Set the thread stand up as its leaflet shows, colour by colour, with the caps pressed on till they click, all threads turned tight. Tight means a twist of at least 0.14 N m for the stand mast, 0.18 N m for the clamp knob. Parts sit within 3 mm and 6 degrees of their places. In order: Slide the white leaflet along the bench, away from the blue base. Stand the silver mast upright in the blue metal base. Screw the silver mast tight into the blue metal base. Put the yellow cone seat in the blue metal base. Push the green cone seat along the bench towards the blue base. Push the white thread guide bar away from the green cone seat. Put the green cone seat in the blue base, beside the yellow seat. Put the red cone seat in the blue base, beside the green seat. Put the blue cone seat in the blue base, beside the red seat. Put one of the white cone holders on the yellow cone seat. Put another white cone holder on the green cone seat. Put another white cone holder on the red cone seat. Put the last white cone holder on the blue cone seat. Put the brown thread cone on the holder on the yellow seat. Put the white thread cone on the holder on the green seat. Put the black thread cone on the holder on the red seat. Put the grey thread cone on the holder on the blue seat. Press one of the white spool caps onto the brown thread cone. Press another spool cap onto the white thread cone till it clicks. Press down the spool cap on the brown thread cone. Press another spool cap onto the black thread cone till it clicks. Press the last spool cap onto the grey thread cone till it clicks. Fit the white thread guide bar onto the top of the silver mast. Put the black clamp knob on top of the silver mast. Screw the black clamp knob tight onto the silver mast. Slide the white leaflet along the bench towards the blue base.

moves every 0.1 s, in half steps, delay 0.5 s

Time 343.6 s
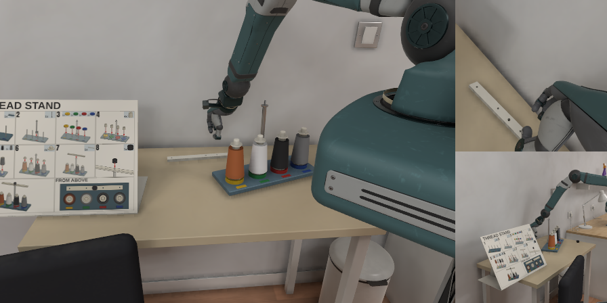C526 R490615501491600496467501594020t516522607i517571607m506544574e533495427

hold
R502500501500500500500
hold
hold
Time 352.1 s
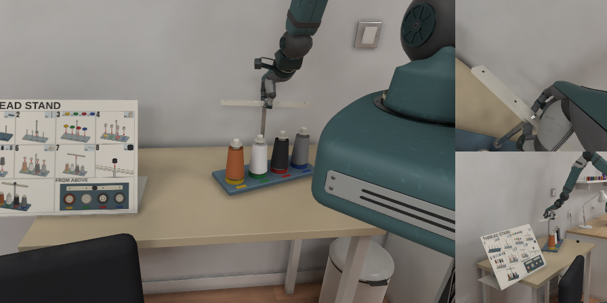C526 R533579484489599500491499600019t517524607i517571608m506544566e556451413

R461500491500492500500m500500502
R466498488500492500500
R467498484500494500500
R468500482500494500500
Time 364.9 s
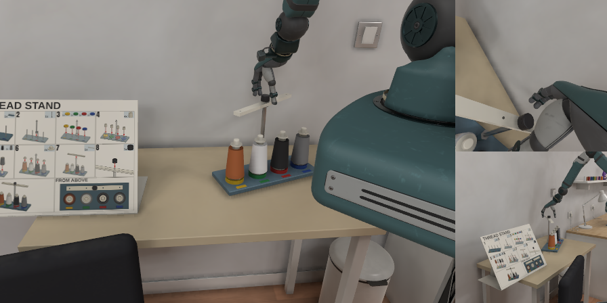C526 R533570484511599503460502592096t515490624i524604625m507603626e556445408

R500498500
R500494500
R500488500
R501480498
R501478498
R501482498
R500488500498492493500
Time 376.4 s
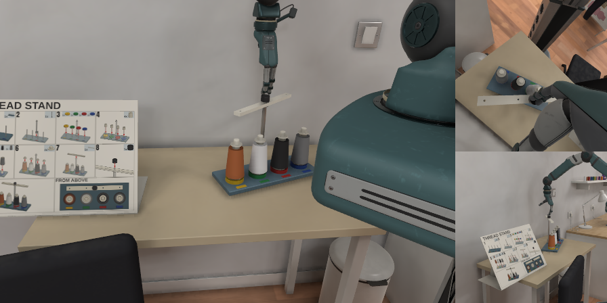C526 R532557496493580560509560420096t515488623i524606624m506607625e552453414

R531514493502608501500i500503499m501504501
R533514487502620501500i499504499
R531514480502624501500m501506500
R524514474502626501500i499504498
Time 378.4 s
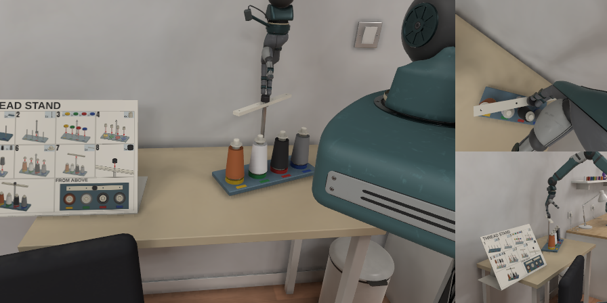C526 R530558474485581443519559579096t515488623i523608624m505604626e555448410

R486516533496616501500i500499500
R494516536498618499500i500498501m503513498
R499518537498618499500i500499500
R508516536500618500500
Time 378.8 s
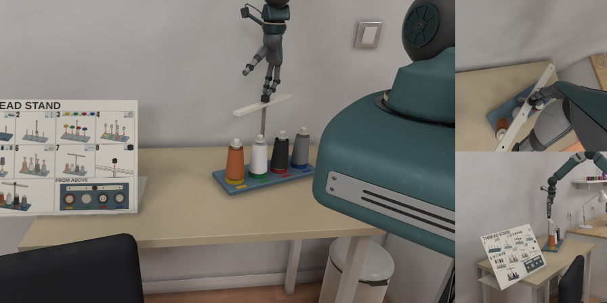C526 R524558479447580472569560540096t515488623i524609623m505606625e554448410

R513516533502616501500
R515516527504600501500m503513498
R515514519504574501500
R509506513504542501500i500504499m503512499
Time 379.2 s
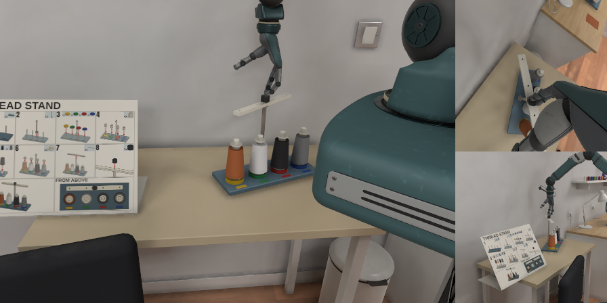C526 R523558487443580518576560475096t515488623i524605624m505606625e552450411

R502498507504512501500
R496498501504478501500
R490500491504448501500m503507499
R485502481502416501500m503504499
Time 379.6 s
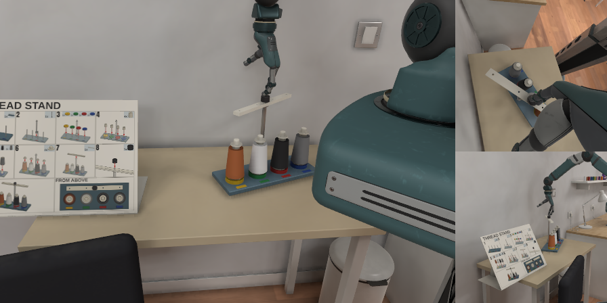C526 R527558493468581549544559432096t515488623i524602625m506608625e551452413

R481504473502394501500m502502499
R484504468502384501500m501501499
R489504466502382501500m500501499
R498502464500382500500m500500499
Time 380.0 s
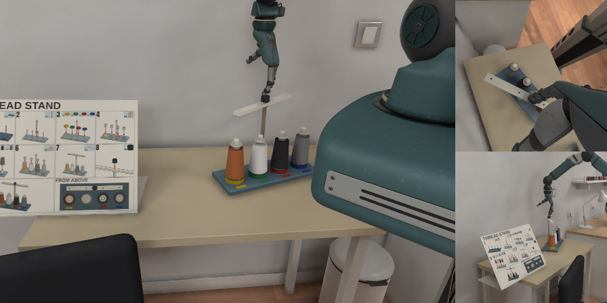C526 R526556493463580547550560437096t515488623i524606624m507613625e551451412

R506502464500382500500m499500499
R513500469500384500500
R517500470500384500500m499499500
R524500474500384500500m499497500
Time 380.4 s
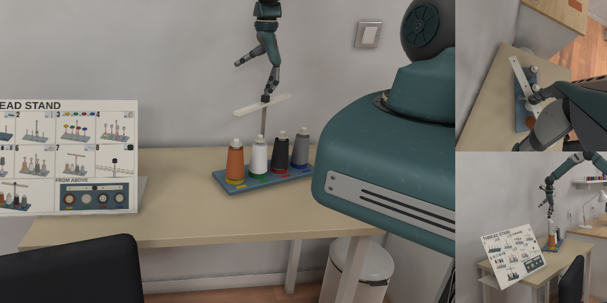C526 R522557486440580508579560490096t515488623i524606624m508611625e552449410

R529502479500386500500m499496501
R531500486500386500500
R533500493500384500500
R535500500500384500500
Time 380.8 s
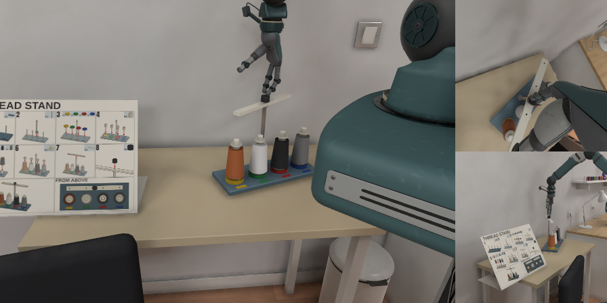C526 R524557477454580461561560551096t515488623i524606624m507610625e554447410

R536502506500384500500
R531500513500382500500
R530500519500382500500
R524500526500382500500
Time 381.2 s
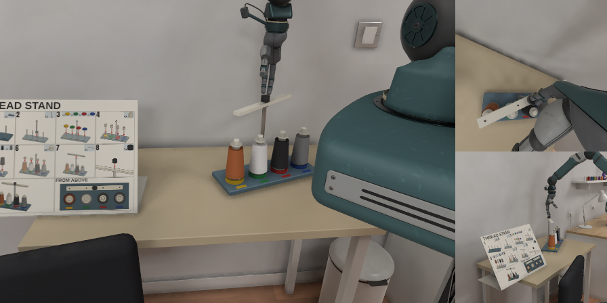C526 R532557473496580440505560580096t515488623i524606624m507607625e556448410

R518500530500382500500
R511500534500380500500
R506500535500378500500
R497500537500378500500
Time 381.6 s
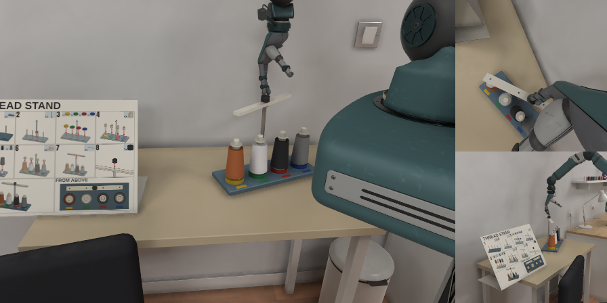C526 R541557476542580457445560558096t515488623i524606624m507606625e556450412

R490500535500378500500
R480500532500378500500
R475500528500378500500
R469500520500376500500
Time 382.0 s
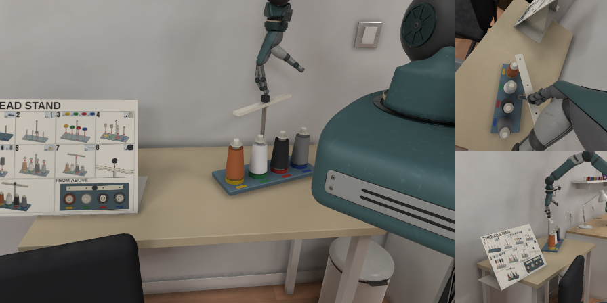C526 R544557485560580502420560497096t515488623i524606624m507606625e555452414

R466500515500380500500
R471500508500400500500
R478500504500426500500
R487500500500458500500
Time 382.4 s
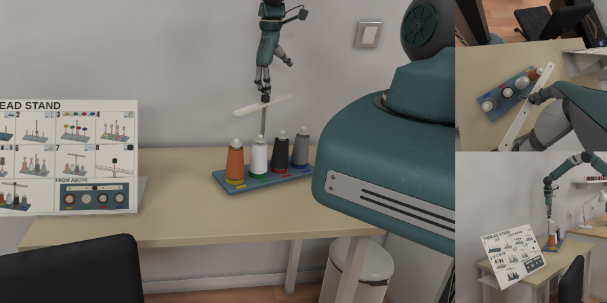C526 R540557493537580547450560437096t515488623i524606624m507606625e553453415

hold
hold
hold
hold
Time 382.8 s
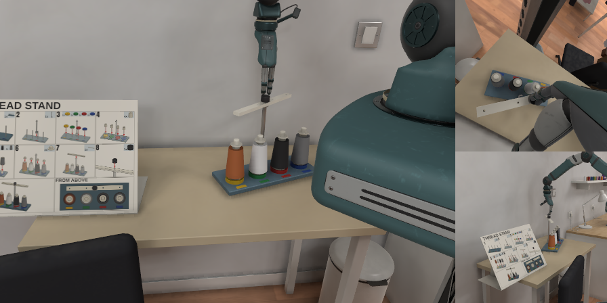C526 R533557496498580560503560420096t515488623i524606624m507606625e552453414

hold
R502500501
hold
R502500501
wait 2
R500510500
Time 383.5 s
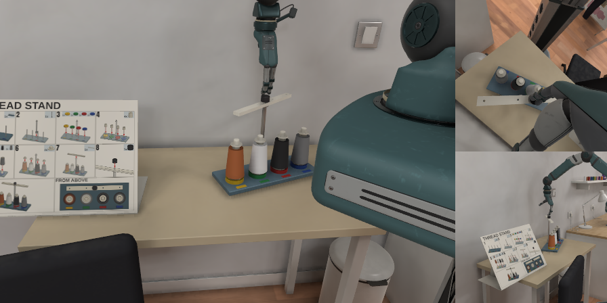C526 R532557496494580560509560420096t515488623i524606624m507606625e552453414

R500520500500504500500
R506518500500524500500
R514514502500552500500
R523514499502584501500m500504500
R531514493502610501500
R533514487502622501500i499503499m500505500
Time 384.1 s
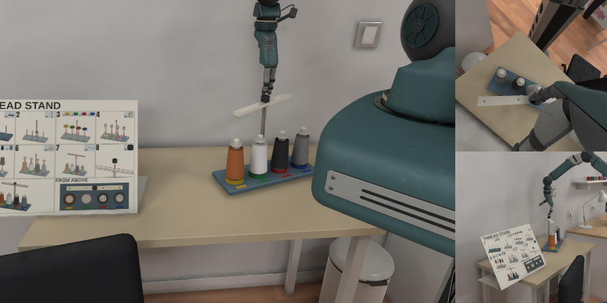C526 R532558495494580560508560420096t515488623i524606624m506605625e552453414

R530514482502624501500m500506500
R524514476504624501500m500507500
R517514470502624501500i499503499
R512514468502624501500m499508500
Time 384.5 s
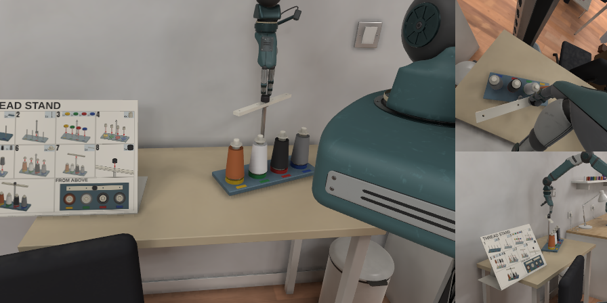C526 R537558494519580556475559423096t515488623i524604625m507603625e552454415

R504514466500624500500
R497514468500624500500i499504498m499509499
R491514468500622500500
R483514472498622499500m498510499
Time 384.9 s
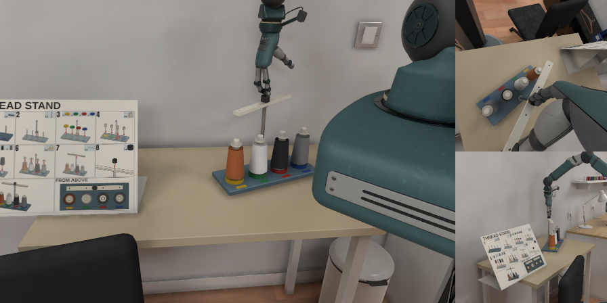C526 R543558488556580523426560469096t515488623i524605625m507604625e554454415

R476514474498622501500m498511499
R472512481496620501500
R469512487496618501500i500505498m498513498
R467512492496618501500i501503499
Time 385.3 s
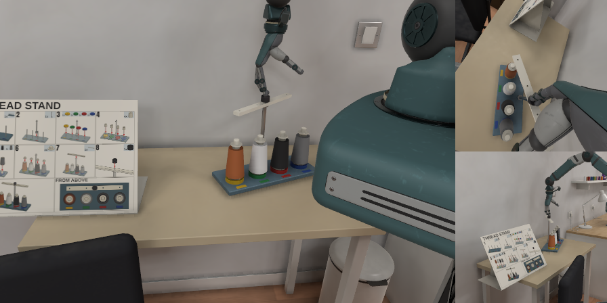C526 R543558479554580474428560536096t515488623i524605624m507603626e555451413

R465512498496618501500i501502500m499514498
R467512505494616500500m500514498
R467514511494616500500m501514498
R472514519494616500500
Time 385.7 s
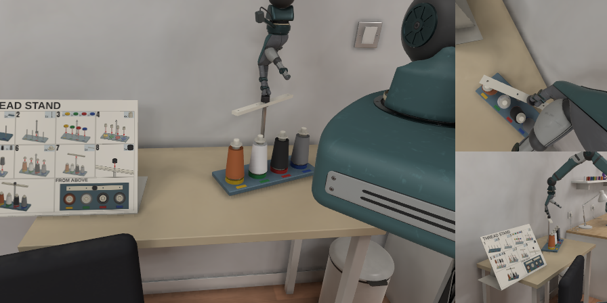C526 R536558474516581444478559578096t515488623i523604625m506603626e556449411

R474516524496616501500m502514498
R479516529496616501500
R486516533496618499500m503514497
R494516536498618499500m503514497
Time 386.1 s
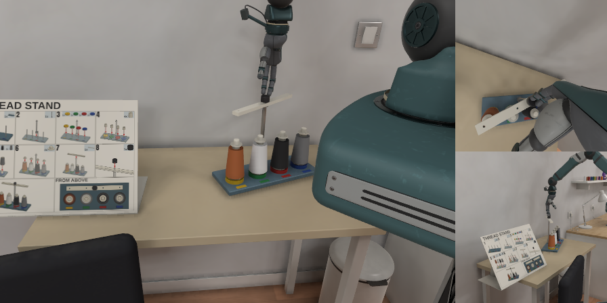C526 R528558475468581450541559570096t515488623i524606624m505605625e555448410

R499516537500618500500m503514497
R508516536502618501500m504514498
R513516533502616501500
R515516527502598501500
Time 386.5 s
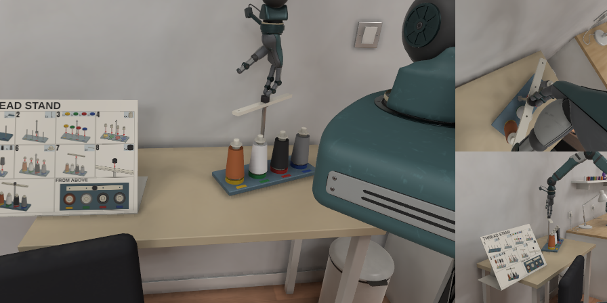C526 R523558482441580488578560517096t515488623i524606624m505606625e553449411

R515516521504574501500m504512498
R511508514504542501500
R504498507504512501500m504511498
R496498501504478501500m504509498
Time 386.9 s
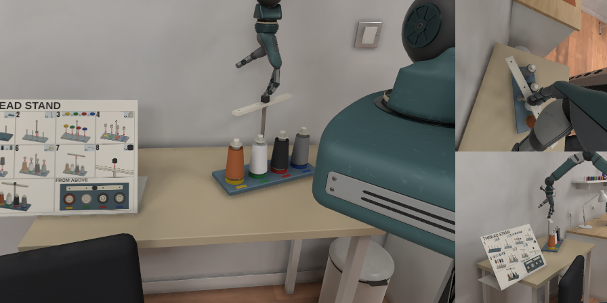C526 R524558490451580534565559453096t515488623i524606624m505607625e551451413

R490500493504448501500m503506499
R483502480504416501500m502503499
R481502473502392501500m501501500
R484502468502382501500m501500500
